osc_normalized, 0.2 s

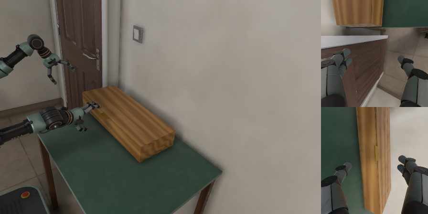R 475 -186 137, 83 33 -44, 47 1 88, 109, tips 0 -64 146, 12 63 147, -12 63 147. L 492 233 188, 50 -6 -86, -87 -1 -50, 110, tips 0 64 146, 12 -63 147, -12 -62 147. Base. Camera 115 -1012 736, 61 62 -50, 76 -64 13

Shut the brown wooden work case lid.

[-0.050, -0.027, 0.036, 0.000, 0.000, 0.000, -0.74, 0.000, 0.000, 0.000, 0.000, 0.000, 0.000, 0.000, 0.000, 0.000, 0.000, 0.000, 0.000, 0.000, 0.000, 0.000, -0.74, 0.000, 0.000, 0.000, 0.000, 0.000, 0.000, 0.000, 0.000, 0.000, 0.000, 0.000, 0.000]
